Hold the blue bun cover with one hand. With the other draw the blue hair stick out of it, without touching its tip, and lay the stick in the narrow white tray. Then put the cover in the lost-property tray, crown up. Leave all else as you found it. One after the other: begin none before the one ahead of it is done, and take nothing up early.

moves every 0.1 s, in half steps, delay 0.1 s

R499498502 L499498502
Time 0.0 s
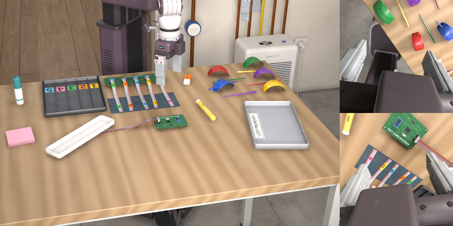C531 R497688616500600500452500412094e487574657 L570670707500600500452500412094e546563749

R501498504 L498500501500504500500
R502500507501498498500 L496504499498508501500
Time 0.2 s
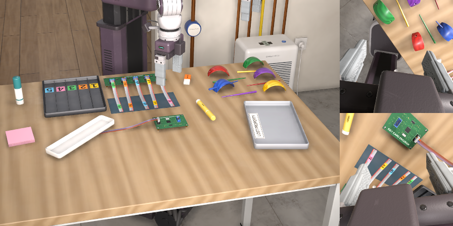C531 R497688616500600500452500412094e487574657 L570670707500600500452500412094e546563749

R506502510501494496500 L495510495497516503500
R508504515501490496496 L494516490496524505496
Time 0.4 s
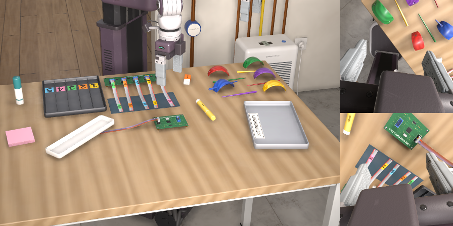C531 R498688617501600500453501412094e487574657 L569671706499600499448499414094e546563748

R514506518502486494500 L494520486494532507500
R516508523502484492497 L492522483492534506500
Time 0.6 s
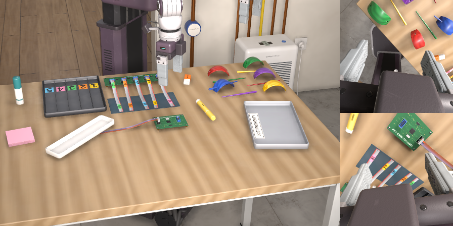C531 R499689619502600501457502410090e487575657 L568673704497600499440497420090e547565747

R520510526502482492500 L490522483492534506500
R521512529502480492500 L491522481492536506497
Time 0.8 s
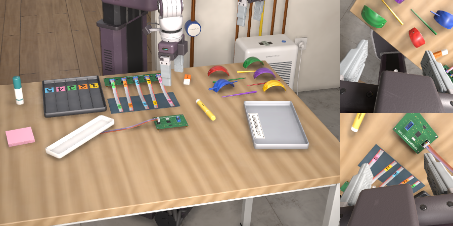C531 R501690621505600502463504407087e488575657 L568676702494600496430494429090e548567746

R521514529503480490500 L490522483492536506500
R522512527503480490495 L490522483490536506500
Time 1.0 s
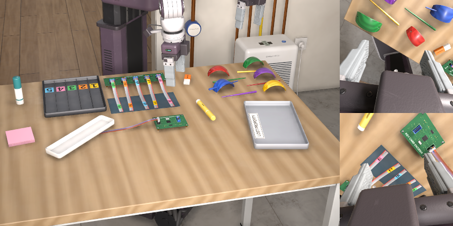C531 R503692624507600503470505405087e489575657 L567678700491600495421490439087e549569744

R522512527501480490500 L490522483490534506500
R521512529501480490500 L490524483488534505497
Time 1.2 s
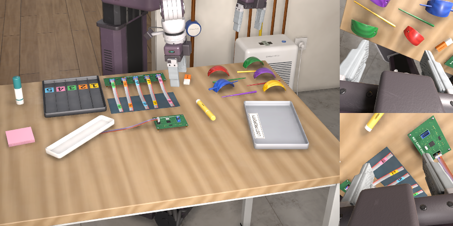C531 R505694626510599505477507403082e489576658 L566681698489599493414487450087e550571743

R518512530503480490500 L490524483488534505500
R520510526501480490495 L492522483489536503500
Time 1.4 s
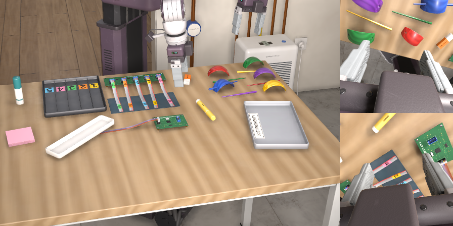C531 R508695629513599506485508401082e490577658 L565684696486599491409483462084e551574741

R522512527501480490500 L490522483489536503500
R521512529501480490500 L490522483489534503496
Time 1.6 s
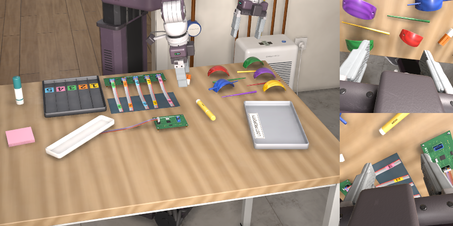C531 R510697632516598508493509401077e490578658 L564686694483598489405481475084e551576740

R521512529501482488500 L490522483487534503500
R521512529501482488495 L490522483487534503500
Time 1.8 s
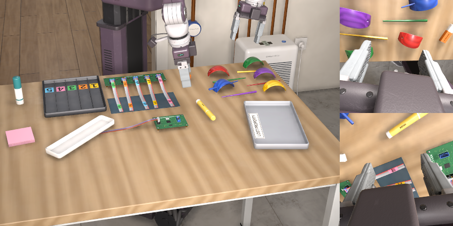C531 R512698635519598510500510400077e491579659 L563689691481597488403479488080e552579738

R521512529501480490500 L492522483485534502500
R521512529501480490500 L492522483485534502497
